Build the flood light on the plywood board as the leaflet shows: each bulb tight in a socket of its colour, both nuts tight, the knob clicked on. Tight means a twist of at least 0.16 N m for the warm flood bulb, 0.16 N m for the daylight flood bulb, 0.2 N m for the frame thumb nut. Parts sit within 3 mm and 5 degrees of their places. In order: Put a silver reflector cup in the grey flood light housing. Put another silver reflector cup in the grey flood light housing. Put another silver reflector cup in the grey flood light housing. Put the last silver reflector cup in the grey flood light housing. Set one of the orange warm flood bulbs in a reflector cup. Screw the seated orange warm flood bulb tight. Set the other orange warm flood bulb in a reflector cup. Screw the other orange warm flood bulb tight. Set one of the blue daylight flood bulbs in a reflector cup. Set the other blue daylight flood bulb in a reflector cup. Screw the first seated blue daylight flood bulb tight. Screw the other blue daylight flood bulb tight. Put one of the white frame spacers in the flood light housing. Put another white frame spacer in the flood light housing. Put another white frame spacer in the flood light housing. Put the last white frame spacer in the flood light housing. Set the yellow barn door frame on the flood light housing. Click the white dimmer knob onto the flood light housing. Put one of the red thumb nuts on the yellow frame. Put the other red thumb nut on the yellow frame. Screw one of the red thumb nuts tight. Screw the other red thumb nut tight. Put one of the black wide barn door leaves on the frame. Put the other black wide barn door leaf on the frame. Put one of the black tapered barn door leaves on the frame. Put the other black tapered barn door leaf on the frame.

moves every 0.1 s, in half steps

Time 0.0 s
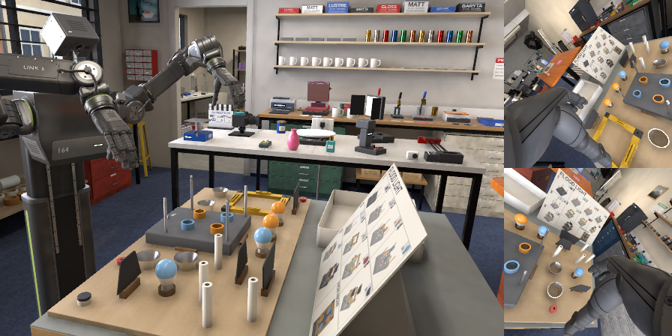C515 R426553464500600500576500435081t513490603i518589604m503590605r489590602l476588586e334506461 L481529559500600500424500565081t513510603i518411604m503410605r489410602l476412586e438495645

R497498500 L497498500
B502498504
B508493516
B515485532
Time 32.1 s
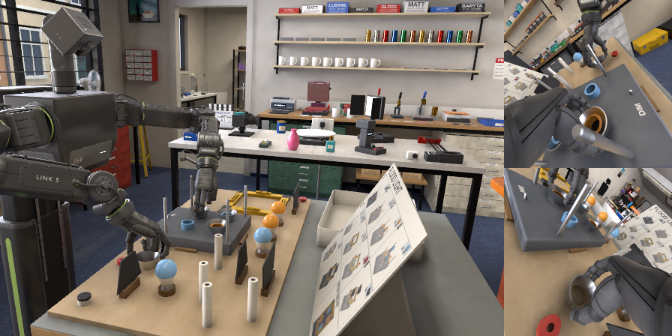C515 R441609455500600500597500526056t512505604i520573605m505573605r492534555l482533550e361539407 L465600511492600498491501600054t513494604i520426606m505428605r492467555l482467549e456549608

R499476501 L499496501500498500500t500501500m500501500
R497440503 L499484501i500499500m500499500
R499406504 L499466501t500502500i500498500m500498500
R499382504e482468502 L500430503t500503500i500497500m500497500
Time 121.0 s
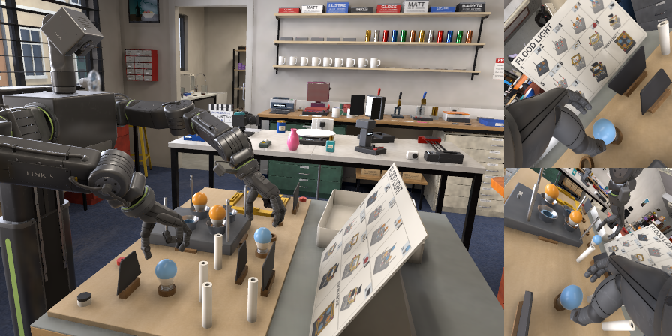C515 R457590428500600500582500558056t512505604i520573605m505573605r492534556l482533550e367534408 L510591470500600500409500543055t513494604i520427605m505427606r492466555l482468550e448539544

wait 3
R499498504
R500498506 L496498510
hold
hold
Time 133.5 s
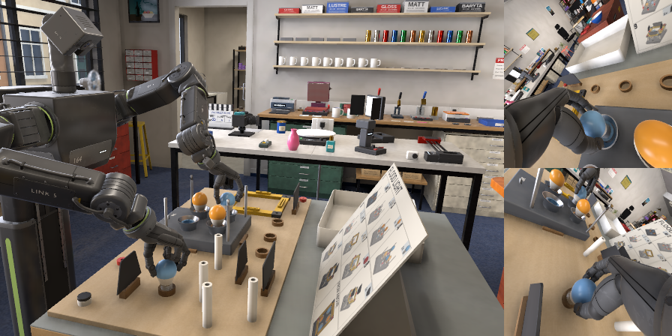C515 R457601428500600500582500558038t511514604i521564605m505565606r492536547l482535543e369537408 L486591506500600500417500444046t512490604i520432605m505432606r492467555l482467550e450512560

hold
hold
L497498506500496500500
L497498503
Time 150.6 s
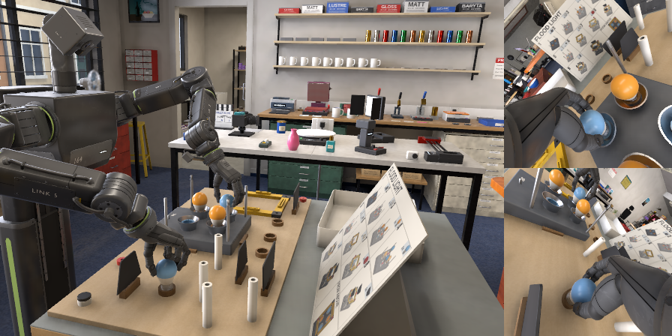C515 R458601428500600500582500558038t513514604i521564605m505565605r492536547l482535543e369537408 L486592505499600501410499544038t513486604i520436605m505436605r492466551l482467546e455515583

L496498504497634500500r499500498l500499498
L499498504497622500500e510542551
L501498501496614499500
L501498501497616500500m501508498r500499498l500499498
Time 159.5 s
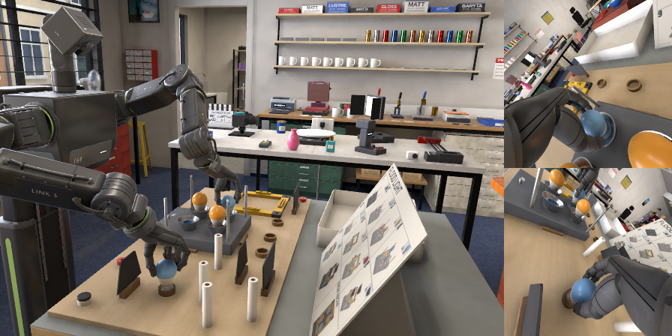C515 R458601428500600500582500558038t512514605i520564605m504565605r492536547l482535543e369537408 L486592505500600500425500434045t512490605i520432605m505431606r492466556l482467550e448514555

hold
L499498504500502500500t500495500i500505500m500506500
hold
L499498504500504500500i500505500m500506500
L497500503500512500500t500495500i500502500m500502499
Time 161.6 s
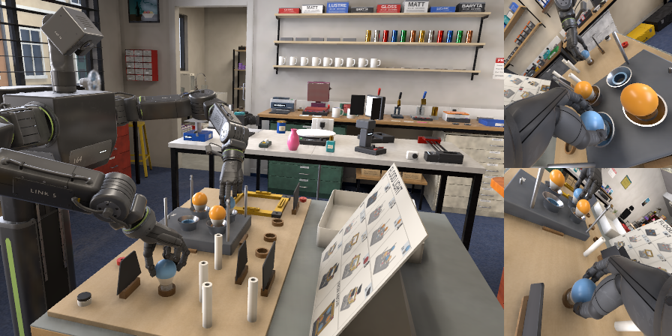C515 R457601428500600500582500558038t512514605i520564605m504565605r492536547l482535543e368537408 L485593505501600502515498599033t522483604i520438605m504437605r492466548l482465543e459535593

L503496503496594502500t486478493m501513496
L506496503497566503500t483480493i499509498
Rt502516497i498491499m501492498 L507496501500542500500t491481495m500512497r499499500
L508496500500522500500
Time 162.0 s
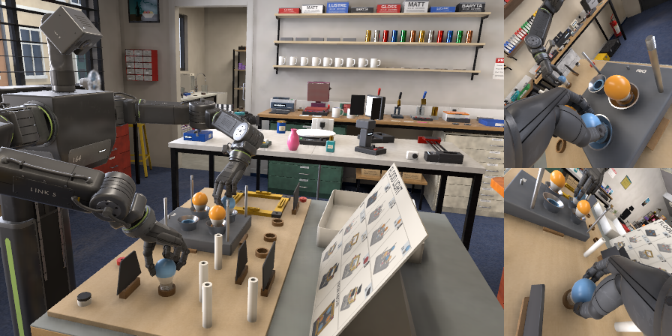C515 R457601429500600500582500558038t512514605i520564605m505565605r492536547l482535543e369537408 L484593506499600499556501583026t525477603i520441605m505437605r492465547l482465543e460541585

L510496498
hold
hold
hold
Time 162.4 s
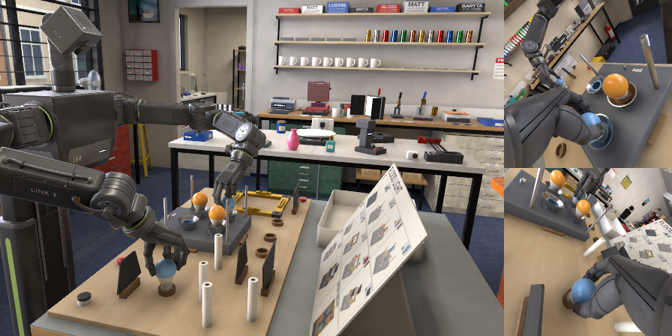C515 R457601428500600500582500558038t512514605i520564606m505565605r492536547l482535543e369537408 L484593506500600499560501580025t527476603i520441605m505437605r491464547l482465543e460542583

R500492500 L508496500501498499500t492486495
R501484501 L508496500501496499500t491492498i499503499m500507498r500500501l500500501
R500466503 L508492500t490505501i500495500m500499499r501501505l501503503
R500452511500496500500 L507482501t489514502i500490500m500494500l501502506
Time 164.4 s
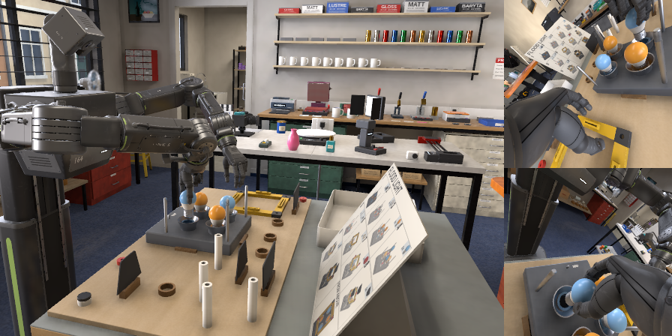C515 R460585491500600499467500594038t512514605i520564606m505565605r492536547l482535543e409531430 L488591548500600500439500579050t512492604i520430605m505430605r492466556l482468550e442524631

L503522585500422500500
R499504499 L504526586500424500500
L506536582500428500500
L505548571503438500500
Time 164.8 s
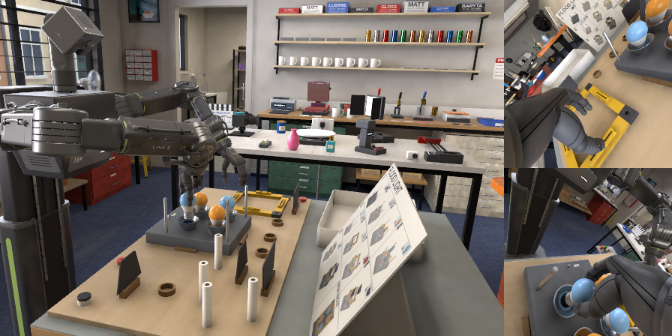C515 R460586491500600500467500594038t512514605i520564606m505565605r492536547l482535543e409532430 L488595563500600499411501546050t512492604i520430605m505430605r492466556l482468550e437529639

L503550547503456500500e497542509
L501544525
L499532510
L497518503
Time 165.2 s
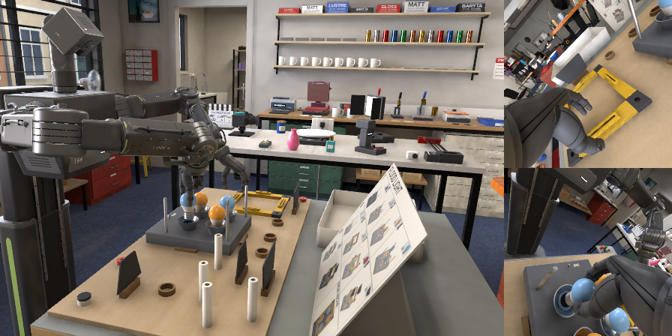C515 R460586491500600500467500594038t512514605i520564606m505565605r492536547l482535543e409532430 L489602568500600500404500529050t512492604i520430605m505430605r492466556l482468550e436534641

L497508500500498500500
hold
hold
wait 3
R497500497 L499498499
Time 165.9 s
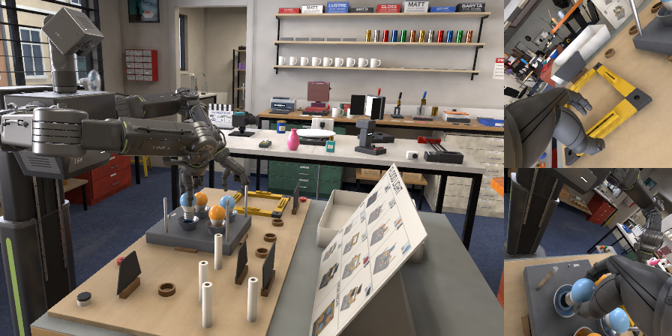C515 R460586491500600500467500594038t512514605i520564606m505565605r492536547l482535543e409532430 L489604569500600500404500527050t512492604i520430605m505430605r492466556l482468550e436535641

R496500496i500492498 L497498497
hold
L497498497
hold
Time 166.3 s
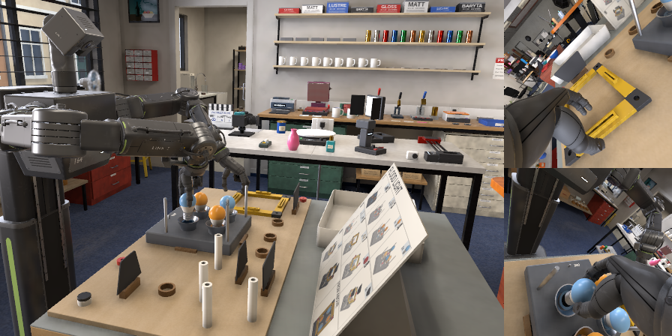C515 R460586491500600500467500594038t512514605i521564605m506565605r492536547l482535543e409532429 L489604568500600500404500527050t512492604i520430605m505430605r492466556l482468550e436535640

hold
hold
R499504499
R500510500
R500514500
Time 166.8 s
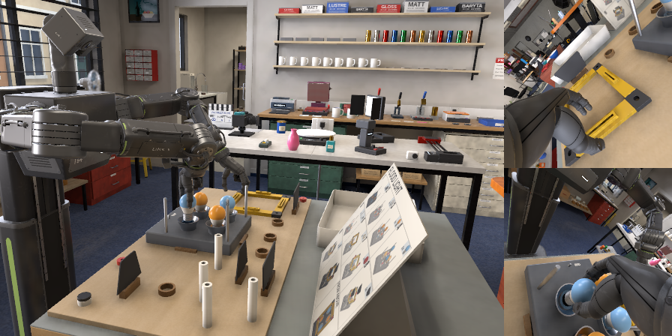C515 R460587491500600500467500594038t512514605i521564605m506565605r492536547l482535543e409532429 L489604568500600500404500527050t512492604i520430605m505430605r492466556l482468550e436535640

R499514501
R497512500
R497510500
R497508500
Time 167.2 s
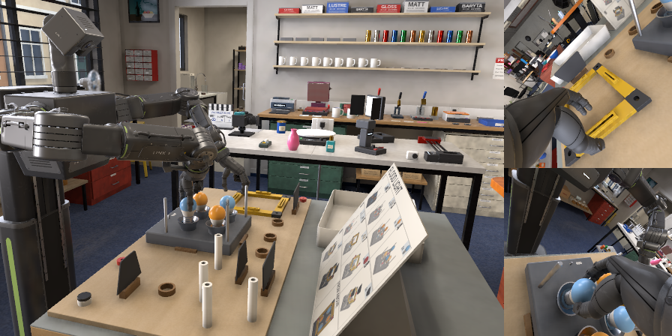C515 R460589491500600500467500594038t513514605i521564605m506565605r492536547l482535543e410534430 L489604568500600500404500527050t512492604i520430605m505430605r492466556l482468550e436535640

hold
R497502500
hold
hold
R500500500500526500500e490492490
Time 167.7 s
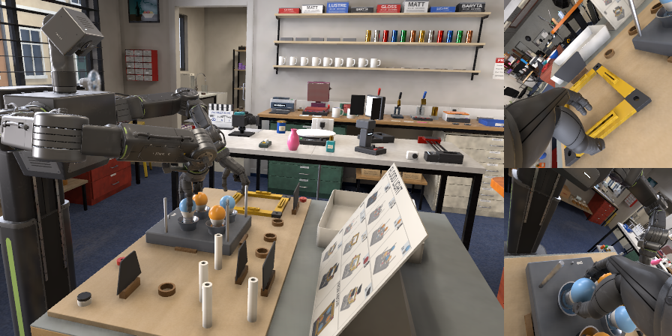C515 R460590491500600500467500594038t513514605i521564605m506565605r492536547l482535543e410534430 L489604568500600500404500527050t512492604i520430605m505430605r492466556l482468550e436535640

R500500500500556500500
R499500499500590500500e451468462
R499502499500614500500
R499502499501622499500
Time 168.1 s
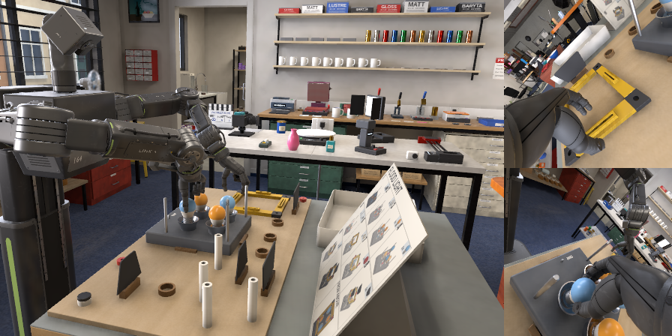C515 R460590491500600498509502600038t513514605i521564605m506565605r492536547l482535543e403529424 L489604568500600500404500527050t512492604i520430605m505430605r492466556l482468550e437535640

R499500499501624499500e460410496
R499500499503616497500
R496500499503604500500e489422520
R496500499503598500500e496486502
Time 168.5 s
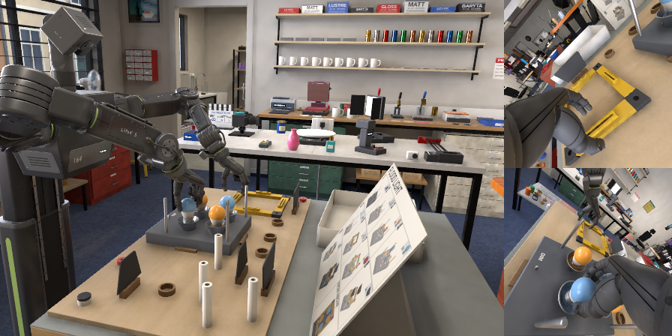C515 R460590491499600498569502572038t513515605i521564605m506565605r492536547l482535543e398514425 L489604568500600500404500527050t512492604i520430605m505430605r492466556l482468550e437535640

R496500499503606500500e505536488
R498500496500620497500
R498498496500632494500
R499500499500638494500e570496560
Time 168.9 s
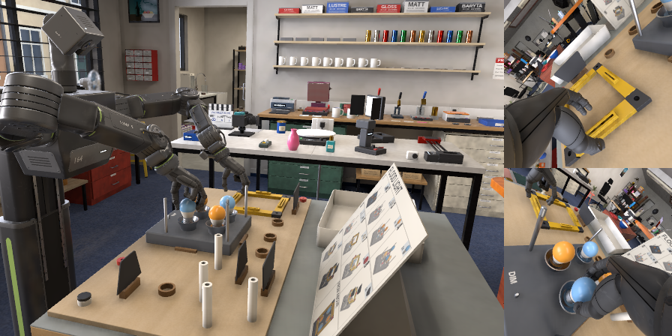C515 R460590491498600500599502516038t513515604i521565605m506565605r492536547l482535543e401519426 L489604568500600500404500527050t512492604i520430605m505430605r492466556l482468550e437535640

R499500499500640497500e581456598
R497500500499638499500e581416633
R497500497497638500500e571400662
R496500496494640500500e557408671
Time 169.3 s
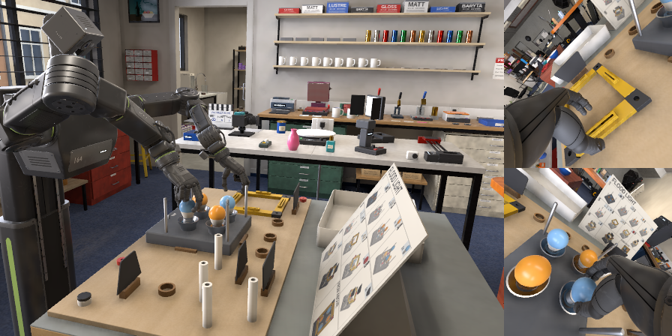C515 R460591491499600502581502442037t512515604i521565605m506565605r492536547l482535543e413508444 L489604568500600500404500527050t512492604i520430605m505430605r492466556l482468550e437535640

R496498496494640500500e544434661
R494498497496636499500e533460643
R496498499497602500500
R496498499499560499500
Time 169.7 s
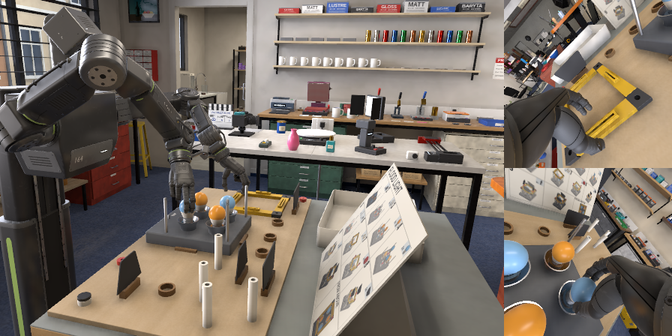C515 R460591491500600501519501402038t513515604i521564605m506565605r492536547l482535543e419499467 L489604569500600500404500527050t512492604i520430605m505430605r492466556l482468550e437535640

hold
R494498497
hold
hold
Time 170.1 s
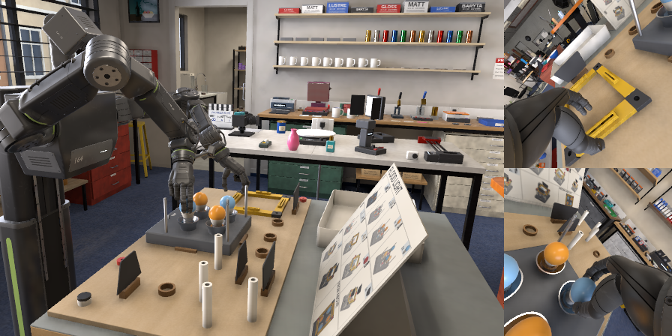C515 R460591491500600501508501400038t513514605i521564605m506564605r492536547l482535543e419500469 L489604568500600500404500527050t512492604i520430605m505430605r492466556l482468550e437535640

R496498499499496501500t500510498i499495499m499496499
R496498499500488500500t500502500i500499500m500499500e499496504
R497498497500454500500t500499500i500501500m500501500
R497498497500416500500t500499500i500502500m501502500
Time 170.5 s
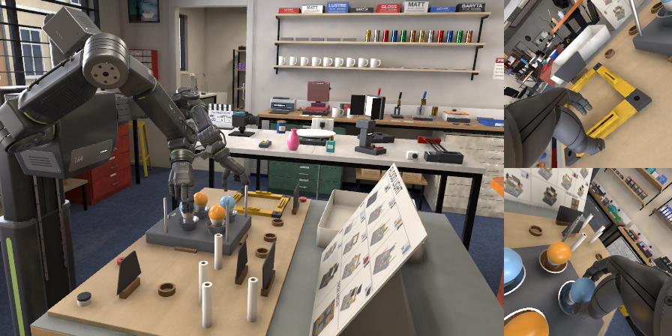C515 R460591491500600501521501402041t514512605i521565605m505565605r492536547l482535543e419499469 L489604568500600500404500527050t512492604i520430605m505430605r492466556l482468550e437535640

R496500499500386500500t499498500i500502500m500503500e472492430
R496498499500374500500i500503500m500503500e467514395
R497500500500368500500t499498500i500502500m500502500e461534371
R499498501501368499500r500500501l500500501e452564349
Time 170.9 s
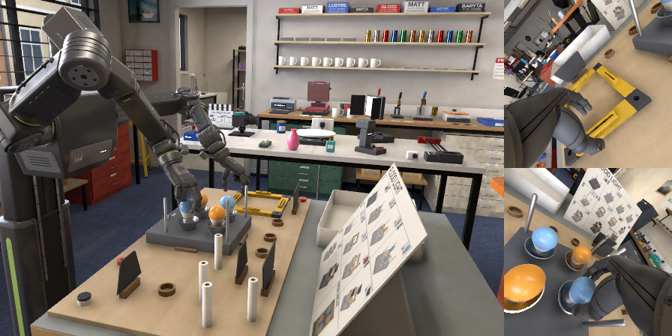C515 R460591490499600500580501440045t513510605i521568605m506568605r492536547l482535543e414499455 L489604568500600500404500527050t512492604i520430605m505430605r492466556l482468550e437535640

R499498501501368499500t500499500i499500500r500499503l500498502e441584344
R497498500501368499500l501498505e431590354
R497498497503368497500t500501500r500499505l500499503e428582381
R497498497503370497500l500500502e433564408
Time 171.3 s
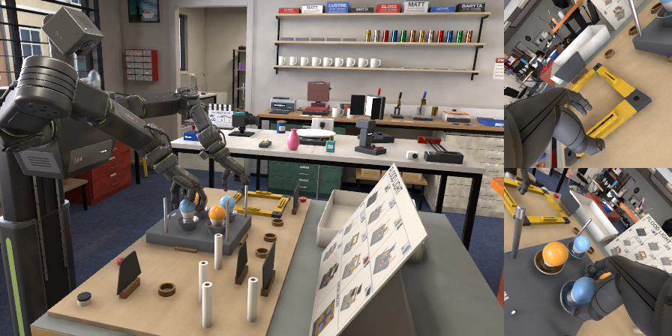C515 R459591491497600499599503510046t513510605i520568605m506568605r492534551l482534547e404511432 L489604568500600500404500527050t512492604i520430605m505430605r492466556l482468550e436535640

R499496499503376497500l500500501e450540442
R500496497503384497500t499500500r500500502l500500501
R503496500504390496500m499499500l500500501e482544472
R503494500504394496500r500500502l500500501e493584469
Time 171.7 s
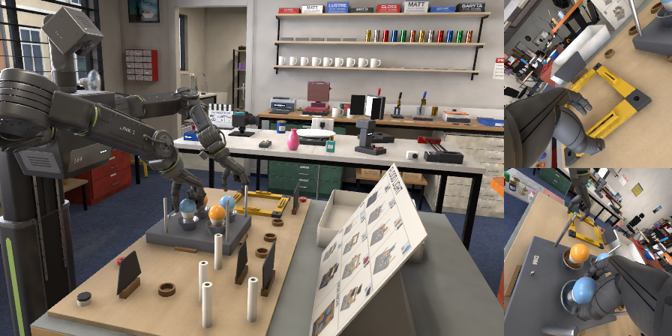C515 R459591491498600498572503569046t513510605i520568605m505568605r492534554l482534548e398517424 L489604568500600500404500527050t512492604i520430605m505430605r492466556l482468550e436535640

R503494500506392497500l501499502
R499496499504384498500
R497498500506376500500l500500501
R496498502506370500500l500500501e561548540
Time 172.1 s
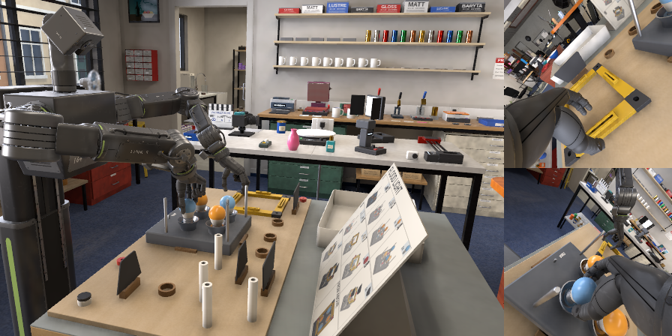C515 R460591490500600498514502599045t512510605i520568605m505568605r492534555l482533550e401532422 L489604568500600500404500527050t512492604i520430605m505430605r492466556l482468550e437535640

R497496503504378501500r500499500
R497496503503414500500
R499496501501454499500
hold
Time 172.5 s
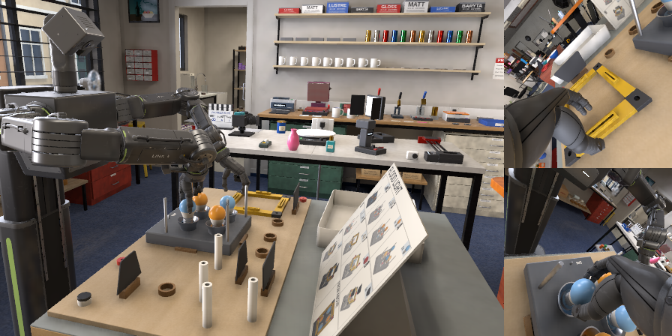C515 R460590491500600500468500595046t512510605i520568605m505568605r492533555l482533550e409536429 L489604568500600500404500527050t512492604i520430605m505430605r492466556l482468550e436535640

R497500497500496500500
hold
R497500500
Ri500499500
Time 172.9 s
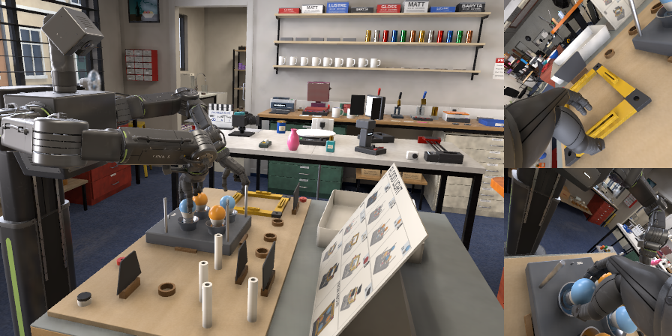C515 R460590491500600500467499594046t512510605i520568605m505568605r492533555l482533550e409536429 L489604568500600500404500527050t512492604i520430605m505430605r492466556l482468550e436535640

Rt500505500i500495500m500495500
R497498500499502499500
Rt500501500i500495500m500495500
R497498500500504500500t500499500i500498500m501500500
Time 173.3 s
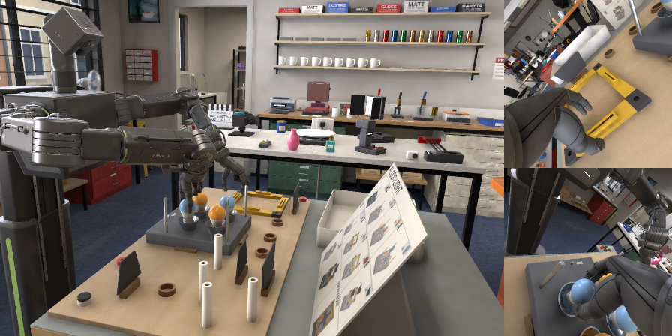C515 R460590491500600500468500595041t512511605i520564605m505564606r492533555l482533550e409536429 L489604568500600500404500527050t512492604i520430605m505430605r492466556l482468550e436535640

R499500499500530500500t501506499i499498500m500498499l500500499e487492488
R499500499500570500500t501512499i499497500m500495499r500500498l500500498
R497500497500604500500t502516497i499495499m500493498e440464455
R496498499501622499500t501514498i499494499r500500497l501500498
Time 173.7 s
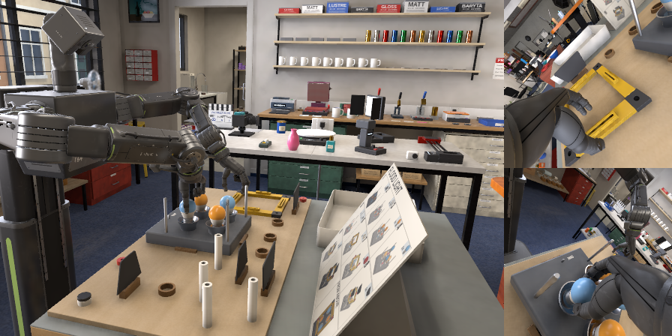C515 R460591491500600499507501600038t512514604i520564605m505564605r492533553l482533548e404533425 L489604568500600500404500527050t512492604i520430605m505430605r492466556l482468550e437535640

R496498499501624499500t502514498i499492499m500492498l501501498
R497498500501618499500r500500498
R494498500501612499500r500500498l500500498e480430504
R494498500501608499500r500500498l500500498e490472499
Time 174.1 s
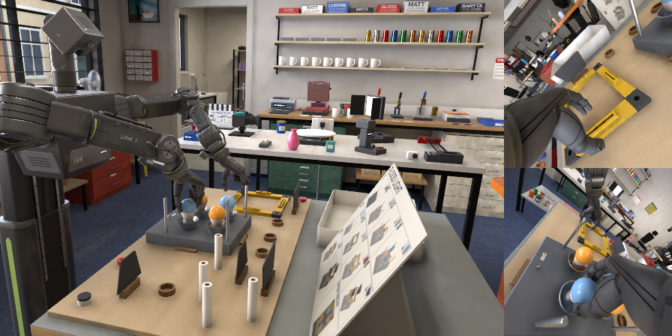C515 R460591491499600499568502573038t512514604i520564605m505564605r492533551l483533546e398522422 L489604568500600500404500527050t512492604i520430605m505430605r492466556l482468550e436535640

R494498500501608499500
R497498500503614497500r500500498l500500498
R497498500501622496500
R497498500498628496500e563498547
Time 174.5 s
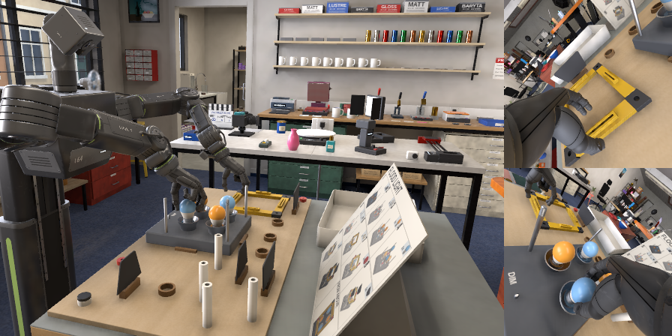C515 R460591491498600500599501517038t512515604i520565606m505565605r492533549l482533544e400523423 L489604568500600500404500527050t512492604i520430605m505430605r492466556l482468550e437535640

R497498503498630496500t502512498i499491498r499501499l500501499e579466579
R497498503499630499500e583428610
R497498503499630499500e578402639
R497498500497632500500e567392660
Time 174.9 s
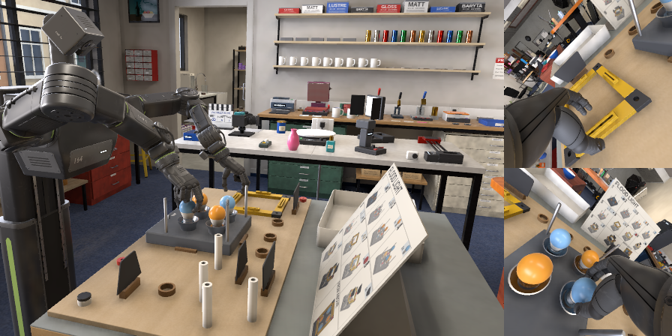C515 R460591491499600502584502446038t512515604i520564605m505565605r491534548l482534544e412514438 L489604568500600500404500527050t512492604i520430605m505430605r492466556l482468550e437535640

R496498499494632500500t503512498i499491499m500491498r500501499l500501499e551400674
R496496499494632500500e538424667
R497496500496630499500e528454646
R497496500497598500500e519478603
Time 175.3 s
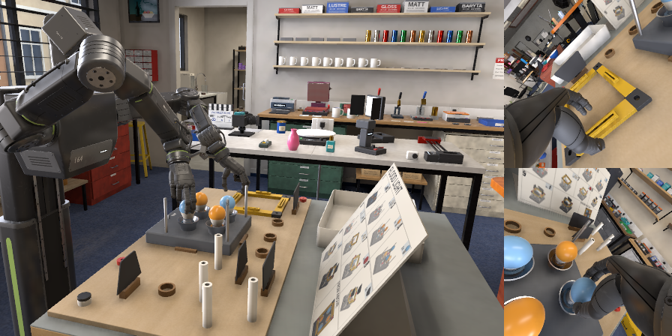C515 R460591491500600501525501403038t513514604i521564605m505564605r492535547l482535543e418500464 L489604569500600500404500527050t512492604i520430605m505430605r492466556l482468550e436535640

R497496500499556499500
hold
hold
hold
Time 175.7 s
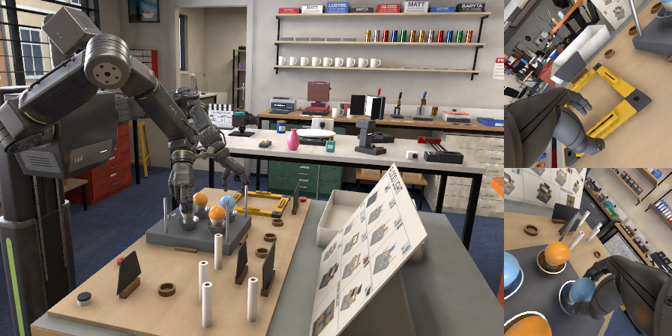C515 R460591491500600500510500400038t513514604i521564605m505564605r492535547l482535543e419499471 L489604568500600500404500527050t512492604i520430605m505430605r492466556l482468550e437535640

R497498500499502501500
hold
hold
hold
R497496500501498499500t501508499i499495499m500495499r500501500
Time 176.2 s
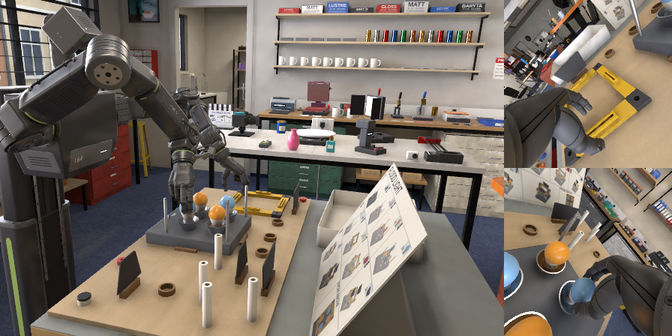C515 R460591491500600500509500400038t513514604i521564605m505564605r492535547l482535543e419499471 L489604568500600500404500527050t512492604i520430605m505430605r492466556l482468550e436535640

R497496500501490499500t500501500i500499500m500499500r500501500
R497498500500456500500t500499500i500501500m500501500r500499500
R497498500500418500500t500498500i500501500m500501500r500499500
R497498500500388500500t500498500i500502500m500502500e472492427
